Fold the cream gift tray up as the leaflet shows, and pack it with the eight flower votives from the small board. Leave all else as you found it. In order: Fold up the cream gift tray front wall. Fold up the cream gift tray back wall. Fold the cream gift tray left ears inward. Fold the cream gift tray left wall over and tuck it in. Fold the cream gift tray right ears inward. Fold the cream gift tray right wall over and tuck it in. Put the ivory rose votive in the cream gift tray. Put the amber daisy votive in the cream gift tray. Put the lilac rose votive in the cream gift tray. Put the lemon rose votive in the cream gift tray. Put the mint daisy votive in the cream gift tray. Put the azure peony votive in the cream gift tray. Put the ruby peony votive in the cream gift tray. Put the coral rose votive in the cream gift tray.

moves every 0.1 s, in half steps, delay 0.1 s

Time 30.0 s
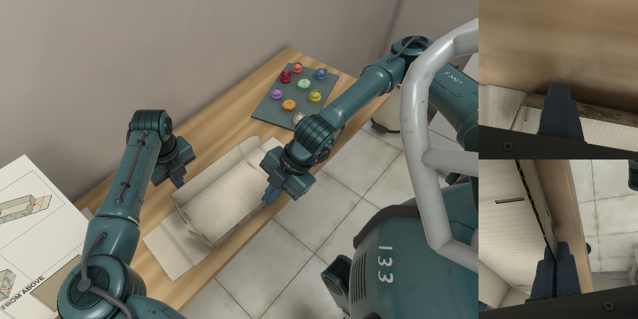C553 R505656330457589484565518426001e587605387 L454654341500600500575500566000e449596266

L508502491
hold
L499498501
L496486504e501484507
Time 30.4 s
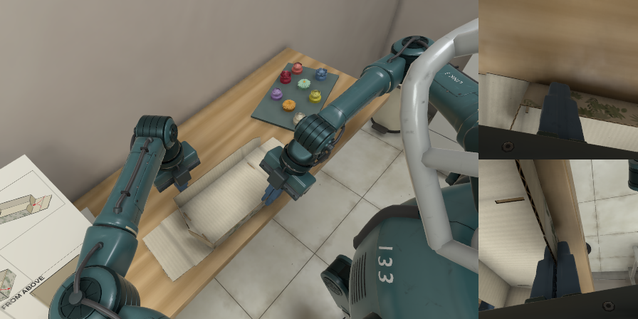C553 R505656330457589484565518426001e587605387 L455654340500600500575500566000e449597265

L493470510
L492460511
L493460507
L494470492501500499500
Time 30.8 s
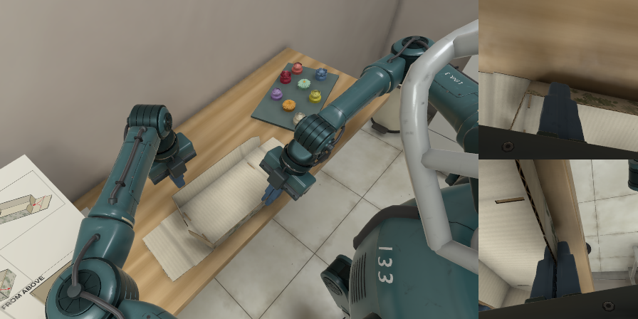C553 R505656330457589484565518426001e587605387 L453647342500600500575500566000e449592267

L497482475503500497500
L499488446504500493500
L500490422507500490500
L499492395510500487500
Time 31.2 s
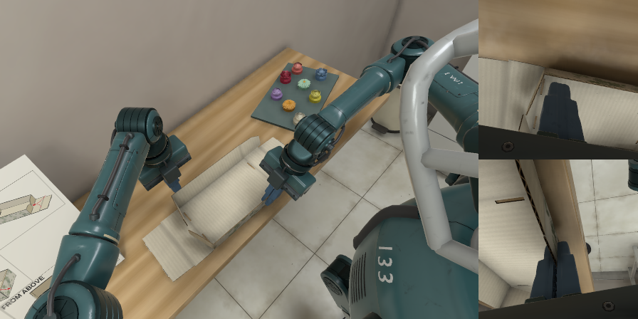C553 R505656330457589484565518426001e587605387 L453643331504600504575494566000e444592254

L501494376513500484500
L504496356515500481500e484512328
L507500353514500483500e505508323
L506500405508500489500
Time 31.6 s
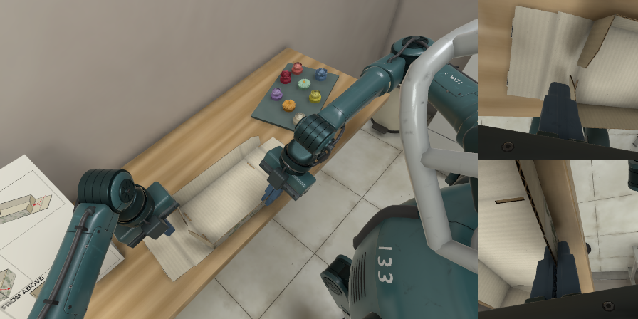C553 R505656330457589484565518426001e587605387 L454642301516598515573478564000e441594218

L504500467
hold
hold
hold
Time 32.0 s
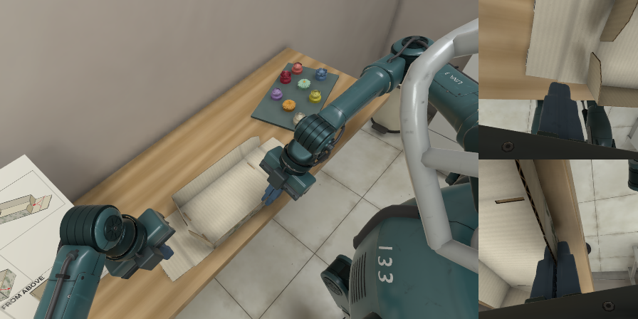C553 R505656330457589484565518426001e587605387 L454642297518597516573476564000e441595213

hold
L497502500
hold
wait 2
R501474499510502510500 L463502498501500499500
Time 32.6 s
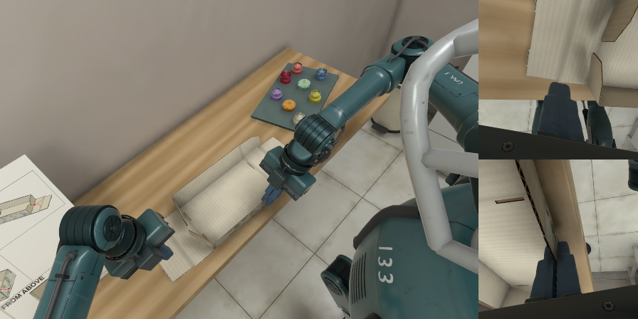C553 R505656330457589484565518426001e587605387 L454642297518597516573476564000e441595213

R504442496523502520500 L432504492503502497500
R503430494526500522500 L438512481504502493500
R503438494523500520500e490468502 L462524476507500490500
R503456497516500513500e493474501 L483540486511500489500
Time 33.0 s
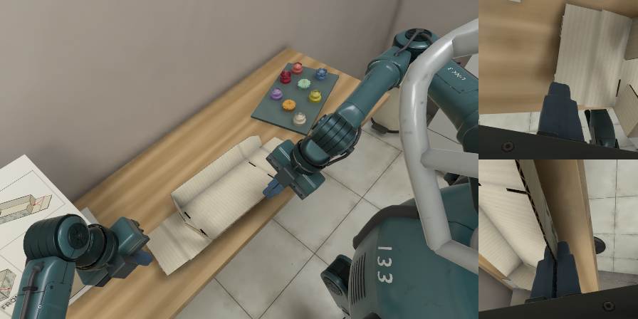C553 R506643330444583499560540431001e586599387 L442645294523595519572470563000e443597209

R503472497509500508500e497482500 L499550499513500487500
R501488499504500504500 L510552510514500486500
R500498500 L519546515513500484500
L520534517511500486500
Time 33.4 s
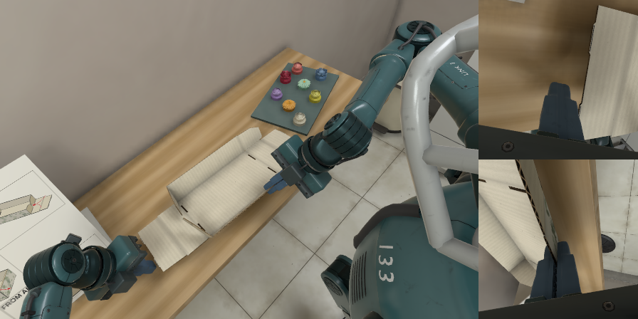C553 R506640329441581503559545433001e585596387 L444655295533590528568456559000e444601207

R500502500 L520520517510500490500
R499518501497500497500 L517506514506500494500
R499536501491500494500 L511496511
R497554503486500489500 L510490510
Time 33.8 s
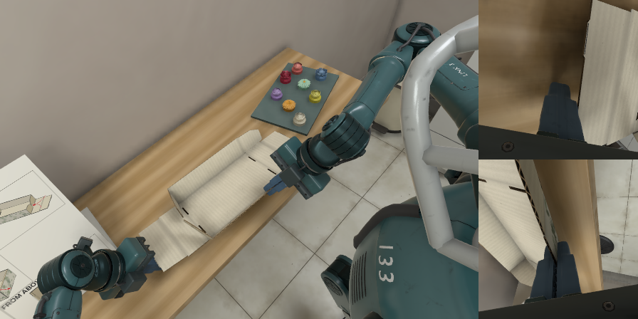C553 R506643329443582501560542432001e586599387 L447658298538587532565450557000e444602207

R496566504481500485500 L513486510
R494562506479500482500 L516474513
R496548504477500480500 L520462517
R497526503480500480500 L530456524
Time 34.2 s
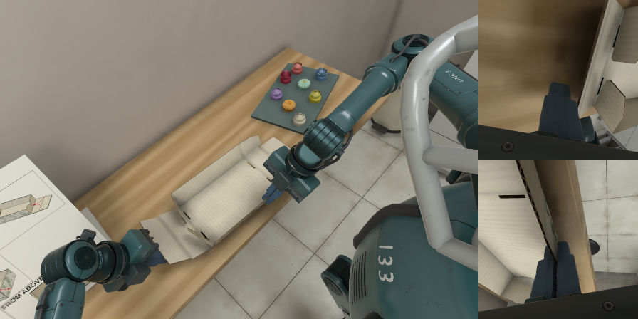C553 R505656330454588487564522426001e587605387 L450652301538587532566450557000e443601209

R499508504483500483500 L541454532
R499508504483500483500 L556464535499500501500
R499508504483500483500 L558474532
R500508503489500489500 L538488518499500501500e495488520
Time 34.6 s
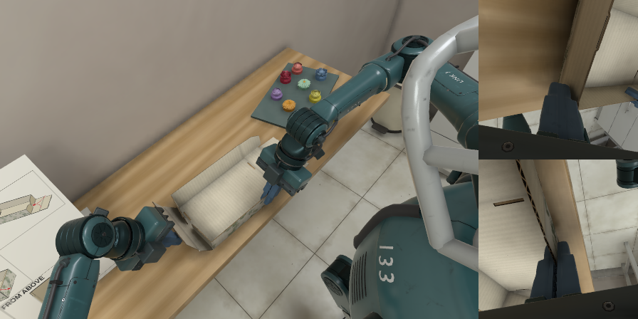C553 R504656331465590475566504425001e586604386 L461644308537587532566451557000e441600215

Re497498500 L511496506e497490506
hold
L500500500
hold
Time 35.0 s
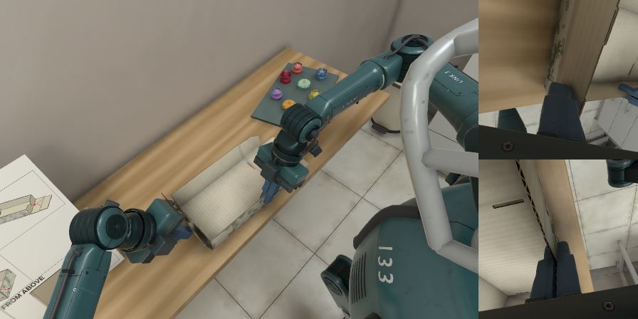C553 R504656331466590473566502425001e586604387 L463643308536588532566452557000e441598216

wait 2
L524502512497500503500
L547504526494500506500
L547512529493500507500
L533518524490500510500
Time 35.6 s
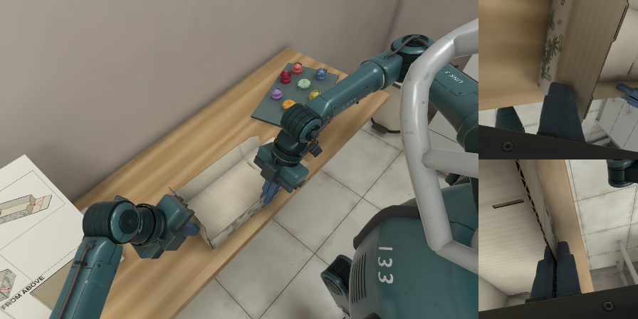C553 R504656331466590473566502425001e586604387 L469644312534590529568456559000e440598222

L520518517487500516500
L510518510482500521500
L503516503480500523500
L501518501482500521500
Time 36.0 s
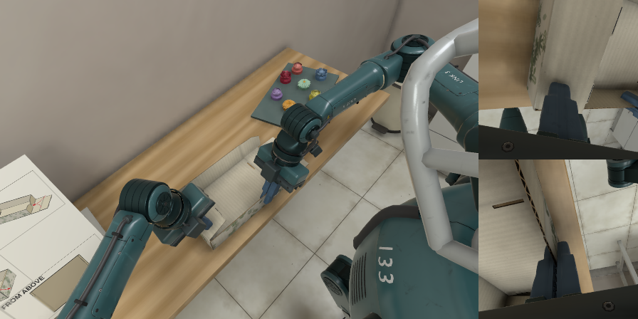C553 R504656331466590473566502425001e586604387 L472647314521596519572472563000e440596233

L500520500483500517500
L500524500483500517500
L500524500483500517500
L500524500485500516500e508488538
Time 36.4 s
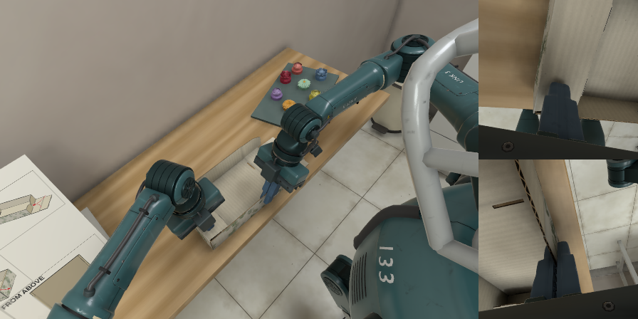C553 R504656331466590473566502425001e586604387 L472650314507600507575491565000e441594242

L497526497489500511500
L491524494493500507500
L486516489494500506500
L483512486
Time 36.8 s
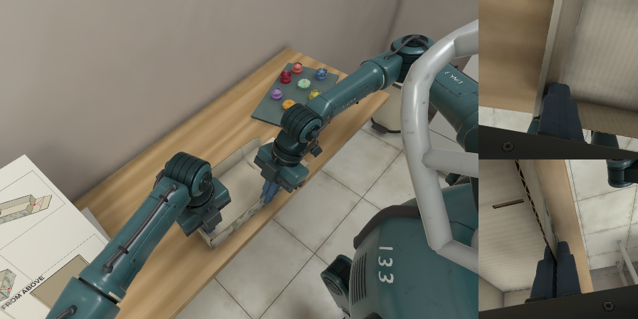C553 R504656331466590473566502425001e586604387 L472653314499600500576501566000e442592246

L484510487496500501500
R501508501 L486510489
hold
hold
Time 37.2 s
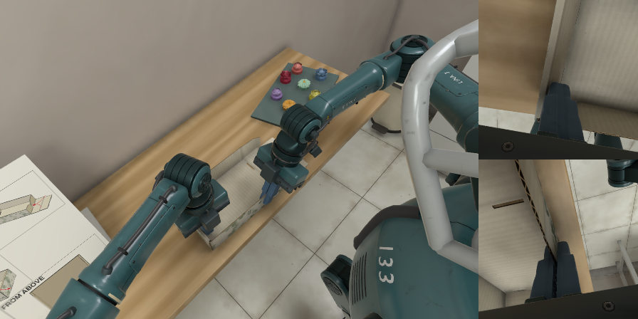C553 R504656331466590473566502425001e586604387 L471653313498600499576502565000e441592245

L503518506496498504500
L516528515493498507500
L516538515489500511500
L509534508486500514500
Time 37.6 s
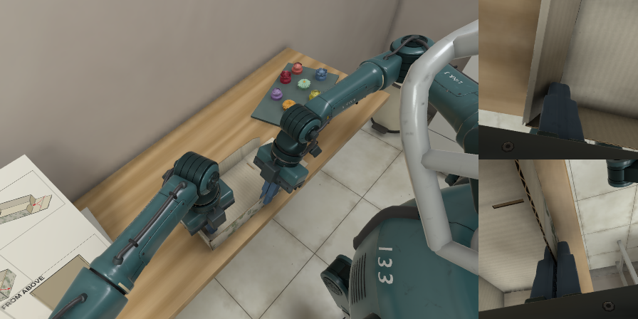C553 R504656331467590473566502425001e586604387 L474657315493600494575509565000e443594252

L493522496486500517500
L480510483486500517500
L476504482490500510500
L477502483497500503500
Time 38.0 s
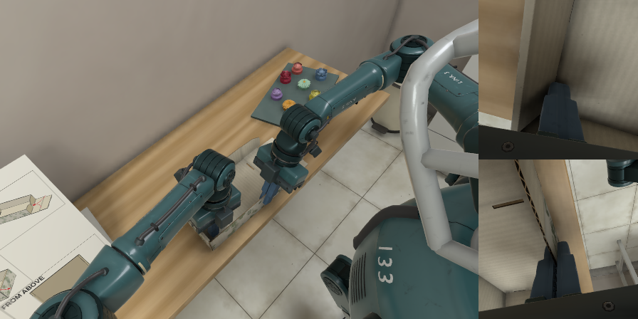C553 R504656331466590473566502425001e585604386 L473660314484598486574521564000e445594257

L490498493506498494500
L506496508511498486500
L517488517515500481500
L520480517515502481500
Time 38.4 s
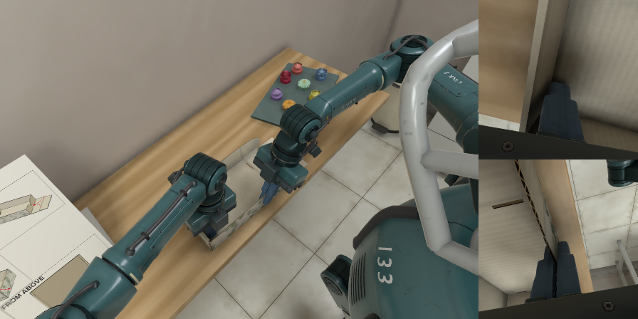C553 R504656331466590473566502425001e586604387 L473659315493600494575510566000e443595252

L509474508511500486500
L500472500507500493500
L487482490
L480494483499500501500e496488479
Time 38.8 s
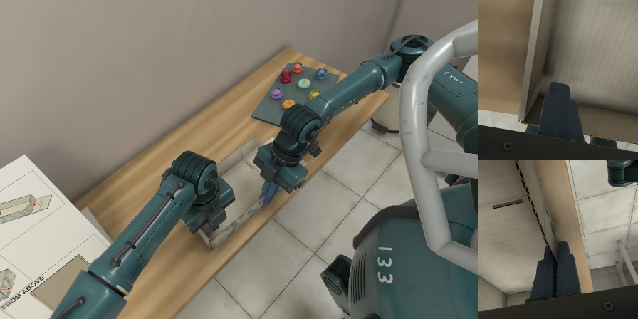C553 R504656331466590473566502425001e586604387 L473654315499600500576501565000e442594247

L479502482496500501500
L484504487497500503500
L489502492497500503500
R503508503
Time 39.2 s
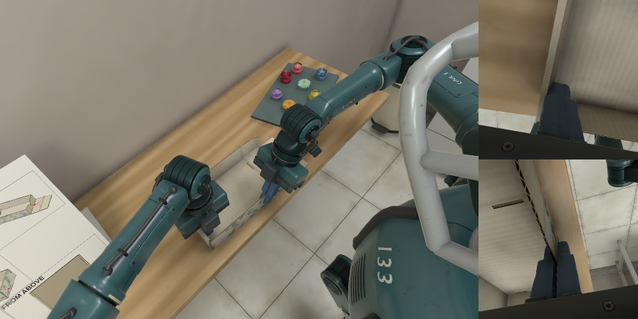C553 R504656331466590473566502425001e586604387 L471654313498600499576502565000e441593245

hold
hold
L496506499496498504500
L499508501494498506500
L499512501494500506500
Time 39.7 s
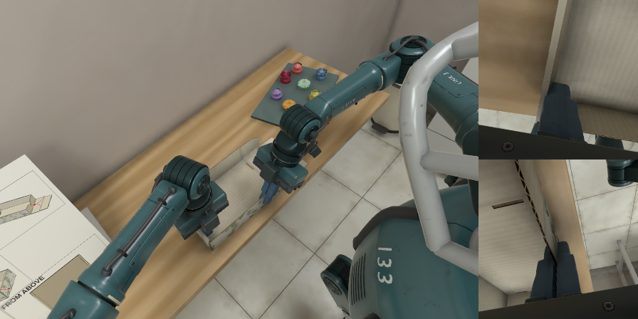C553 R504656331466590473566502425001e586604387 L471654313497600498575503566000e442593246

L496516499496500504500
L490512493
L484510487
L484508487
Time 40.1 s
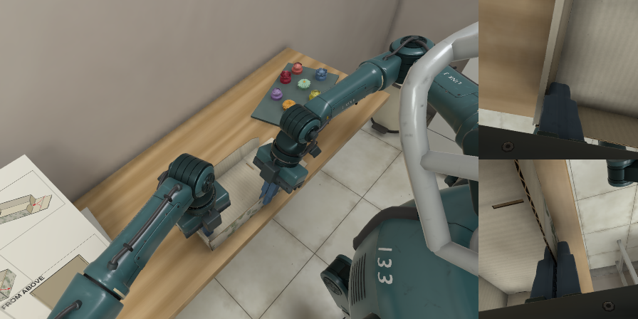C553 R504656331466590473566502425001e585604387 L471655313496600497576505565000e442593246

hold
hold
hold
L504510504494498506500
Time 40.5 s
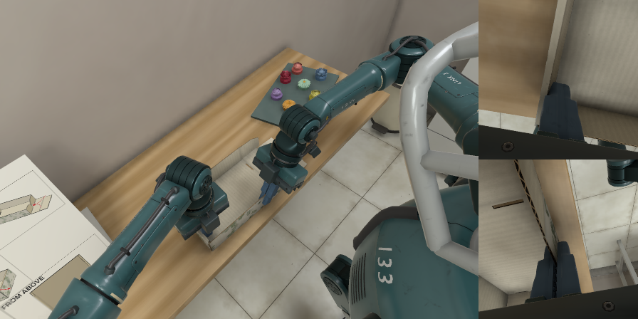C553 R504656331466590473566502425001e585604386 L471655313497600497576504565000e441593246

L517512517492498509500
L519524518490500510500
L510528510489500514500
L496522496489500514500
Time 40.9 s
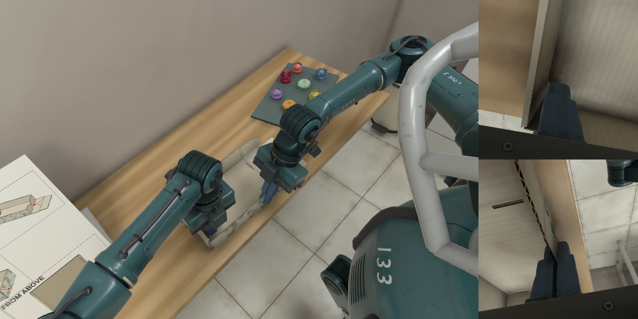C553 R504656331466590473566502425001e586604387 L473658315491599492575513565000e444594255

L484510487489500514500
L480504486492500511500
L483502486494500506500
L481500485
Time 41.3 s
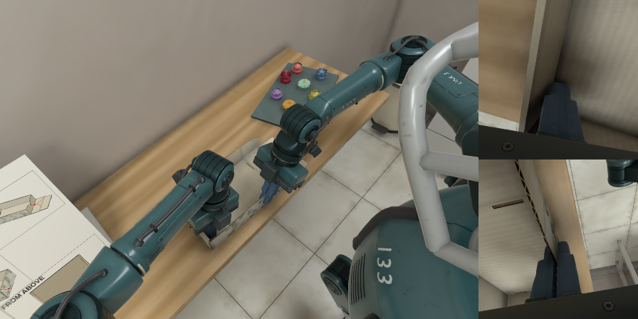C553 R504656331466590473566502425001e586604387 L471660313482597485573523564000e445594257

L483502486
L484502490497500503500
L486502492
hold
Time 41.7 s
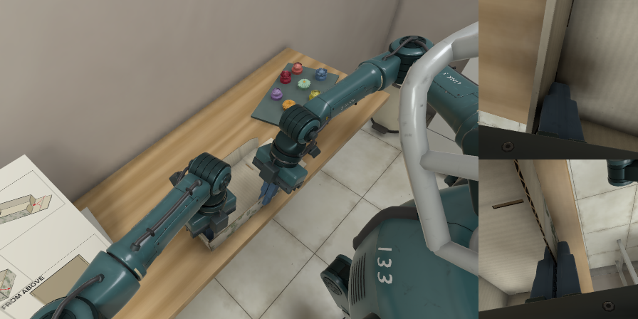C553 R503656330466590473566502425001e585604386 L470660312482597485574523563000e444594255

hold
L501500504503498497500
L516496515508498489500e499498496
L519484518515500481500
L513474513520500480500
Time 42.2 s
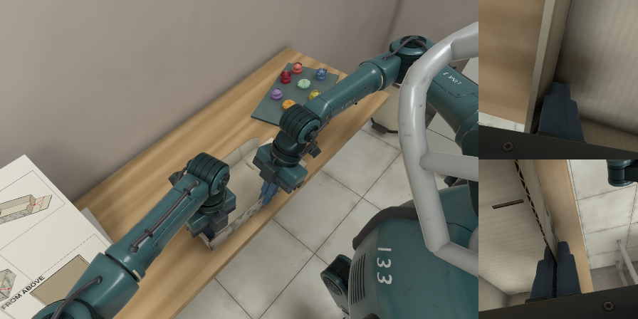C553 R504656331466590473566502425001e586604387 L472659314488599489574516565000e443594253

L504474504515500484500
L497478497507500490500
L487488490
L481498485499500501500
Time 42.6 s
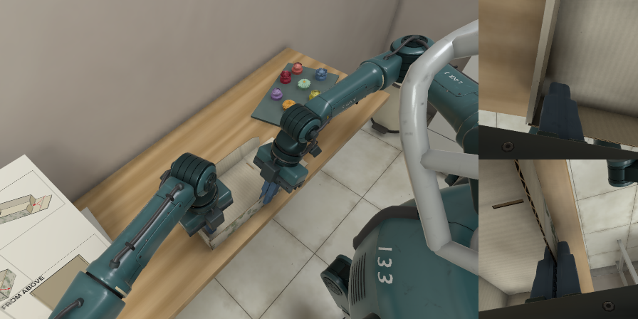C553 R504656331466590473566502425001e586604387 L472654314498600498575502566000e442593246

L486502489
hold
hold
L493514496500500500500
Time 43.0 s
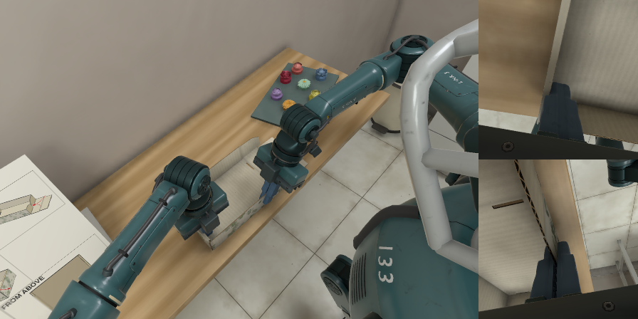C553 R504656331466590473566502425001e586604387 L471654313498600498576503565000e441593245

L493528496
L491538494
L490538493497500500500
L490536493
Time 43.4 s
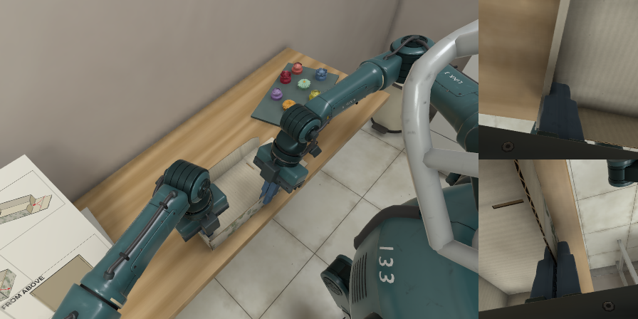C553 R504656331466590473566503425001e586604387 L471656313498600500576501565000e441595245

L490538493
hold
L493534493
L497516497500498497500
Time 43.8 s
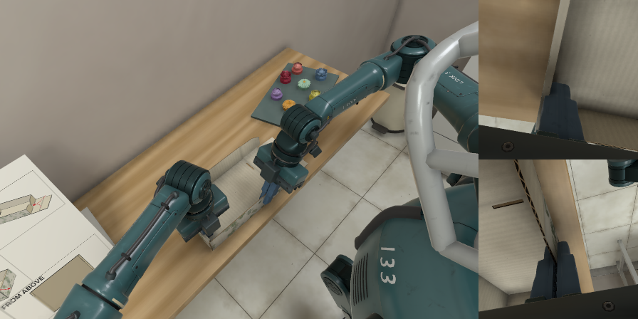C553 R504656331466590473566503425001e586604386 L471657313498600500576502565000e441595245

L503496503
L516484513500500497500
L526476522e506484525
L517482517501500499500
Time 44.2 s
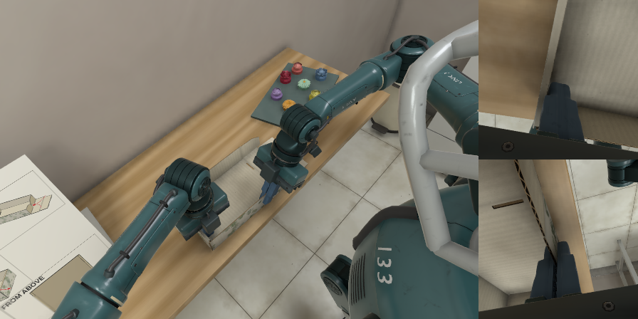C553 R504656331466590473566502425001e586604387 L473654315500600500576501565000e442593248

L506494506
hold
hold
R504508501500500497523 L480476514500500500532
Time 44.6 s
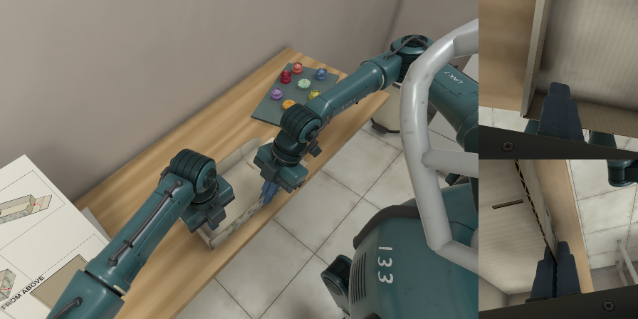C553 R504656331466590473566502425001e586604387 L474653316500600500575500566000e442593248

L462454524500498500500
L452462515
R503504500 L450486499
R503488500501502496500 L460514495
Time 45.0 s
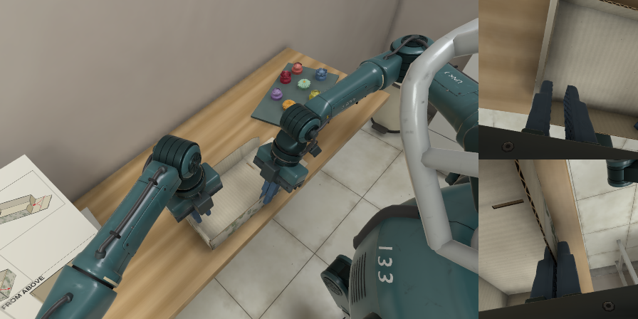C553 R504656331467590473566502425002e586604387 L466646319500600500575500566024e442590247

R500464500503500494500 L476538499
R500448500506500491500 L489556500
R501448501507498490476 L497560500500500500468
R506464500511490491500 L500542500e500512503
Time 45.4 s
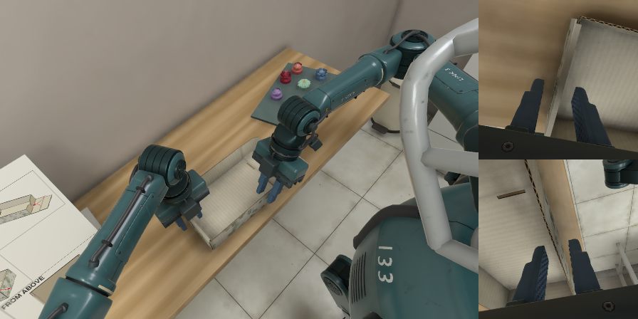C553 R504648331471593475566501425024e582598386 L462655318500600500575500566032e442595246

R511480503515480493500 L501520501
R518488507518466493500
R526492511523454494500e493474499
R533494512523444494500e499472499
